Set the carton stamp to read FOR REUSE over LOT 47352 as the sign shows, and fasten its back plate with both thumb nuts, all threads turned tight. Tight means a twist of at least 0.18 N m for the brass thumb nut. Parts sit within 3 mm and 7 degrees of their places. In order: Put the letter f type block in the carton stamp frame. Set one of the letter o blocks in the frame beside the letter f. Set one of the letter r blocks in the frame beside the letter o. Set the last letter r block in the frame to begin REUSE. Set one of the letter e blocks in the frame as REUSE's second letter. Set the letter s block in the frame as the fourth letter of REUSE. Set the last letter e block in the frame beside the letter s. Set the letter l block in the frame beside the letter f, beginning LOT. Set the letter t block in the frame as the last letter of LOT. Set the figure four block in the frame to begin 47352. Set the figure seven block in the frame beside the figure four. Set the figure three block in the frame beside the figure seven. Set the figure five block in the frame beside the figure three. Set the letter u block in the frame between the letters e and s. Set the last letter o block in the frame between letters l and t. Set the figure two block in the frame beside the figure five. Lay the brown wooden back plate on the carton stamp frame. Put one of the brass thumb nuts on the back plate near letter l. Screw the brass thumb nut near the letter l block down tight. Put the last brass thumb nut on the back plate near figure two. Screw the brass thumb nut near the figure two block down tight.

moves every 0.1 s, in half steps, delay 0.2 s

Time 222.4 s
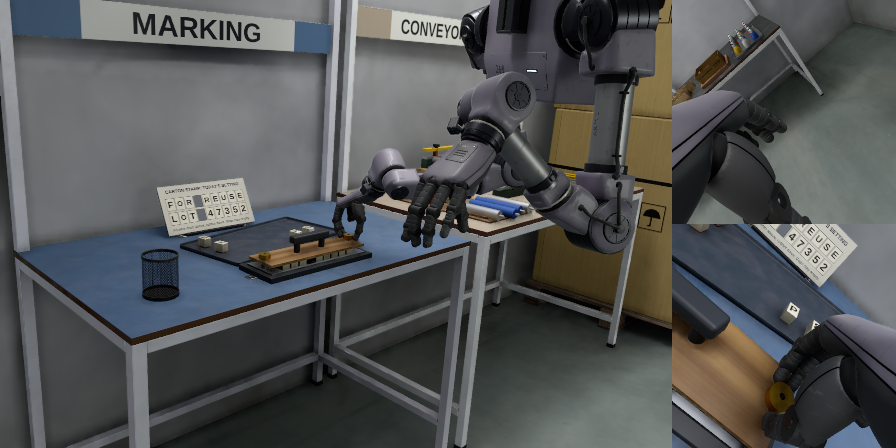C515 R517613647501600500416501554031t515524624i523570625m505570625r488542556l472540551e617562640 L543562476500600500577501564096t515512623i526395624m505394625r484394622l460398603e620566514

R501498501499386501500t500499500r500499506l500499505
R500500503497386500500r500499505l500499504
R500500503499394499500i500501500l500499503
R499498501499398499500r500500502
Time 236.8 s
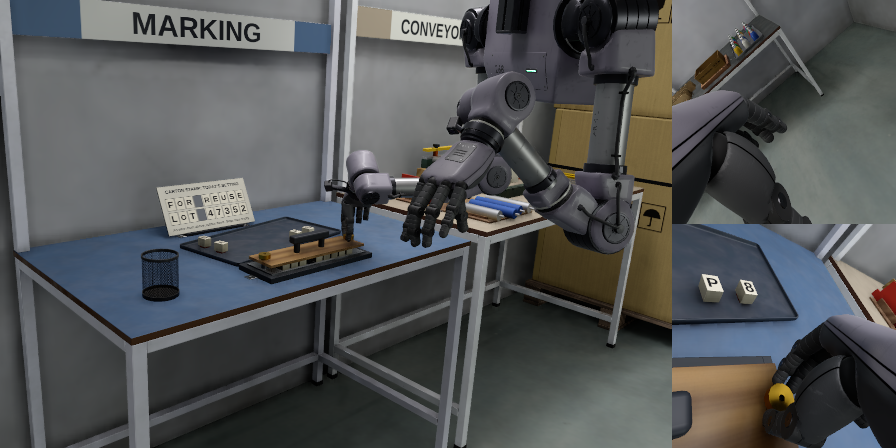C515 R516613647500600500485500599025t516527624i522566625m505567625r488542556l472539551e599566628 L543562477499600500577501564096t515512623i526395624m505394625r484394622l460398603e620566514

R503498500500386500500
R503498500499384501500i500501500r500499504l500499503
R501498501499384501500r500499505l500498505
R500498503499384501500r500500506l501498505
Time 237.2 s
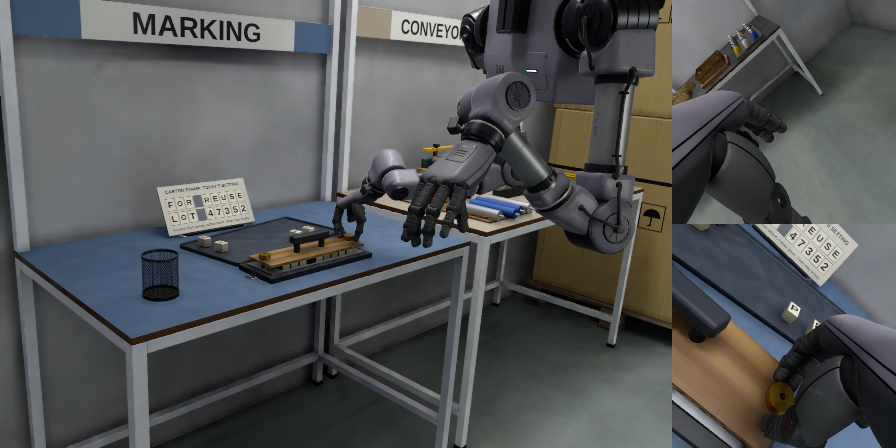C515 R517614647501600500417501555032t515524624i523571625m505570625r488542556l472539551e617562640 L543562476500600500577501564096t515512623i526395624m505394625r484394622l460398603e620566514

R500498503499386501500r500499506l500499505
R501498501499388501500
R501498501497394500500r500499503
R499500501499398499500l500500501
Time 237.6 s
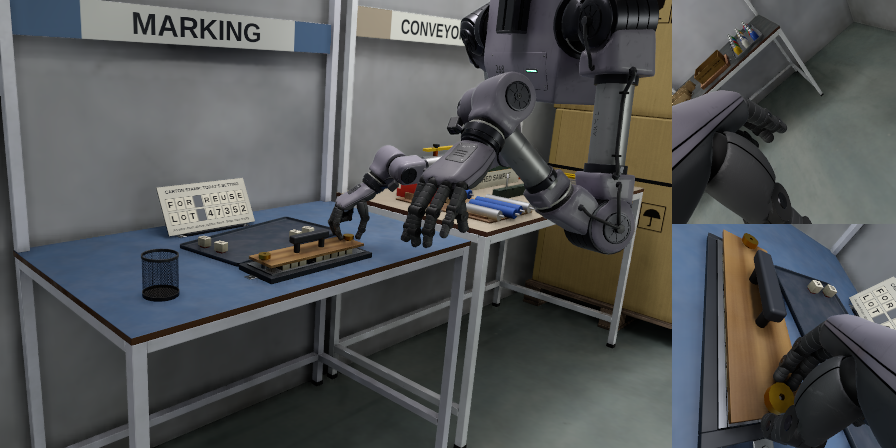C515 R517614647500600501403500475032t515523624i523571625m505570625r489541564l473537558e619552669 L543562477500600500577501564096t515512623i526395624m505394625r484394622l460398603e620566514

R497500503499404499500
R499498501499408499500
R500498503499404499500
R499500501499396499500
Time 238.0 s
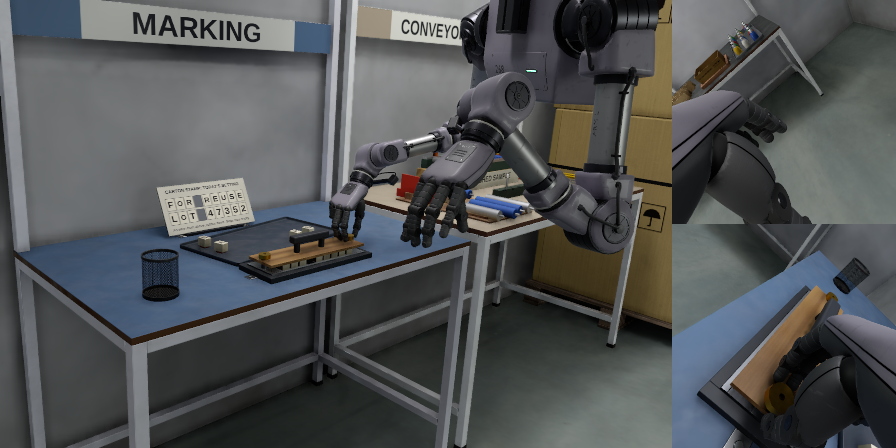C515 R517614647500600501445501417032t515523624i523571625m505570625r489540566l473537559e604541692 L543562477499600500577501564096t515512623i526395624m505394625r484394622l460398603e620566514

R497498500499390499500
R499498499499386499500t500505499i500498499m500497499r500500499
R499498499500392497500t499500500i500499500m500499500r500500501
R499498499500404497500t499503500i500496500m500496500
